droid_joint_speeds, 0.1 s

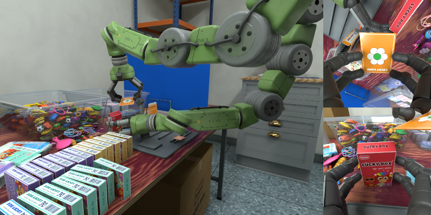R joints -43 7 8 74 94 44 -23, 621 103 50, 98 10 -19, 10 -100 0, 66, tips 18 -41 146, 18 41 147, -18 41 147, -18 -41 147. L joints -12 33 44 32 63 -131 -82, 637 20 136, 2 -26 -97, 83 55 -13, 49, tips 18 32 132, 18 -32 132, -18 -32 132, -18 32 132. Torso joints 577. Base. Camera 98 622 269, 52 -83 -20, -85 -53 1

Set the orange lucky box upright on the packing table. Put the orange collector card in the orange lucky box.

[-0.01, -0.01, 0.00, 0.01, 0.00, 0.01, -0.01, 0.48, 0.000, 0.000, 0.000, 0.000, 0.000, 0.000, 0.000, 0.000, 0.000, 0.000, 0.000, 0.000, 0.00, -0.04, 0.00, 0.03, -0.02, 0.03, -0.02, 0.73, 0.000, 0.000, 0.000, 0.000, 0.000, 0.000, 0.000, 0.000, 0.000, 0.000, 0.000, 0.000, 0.000, 0.000, 0.000, 0.00]
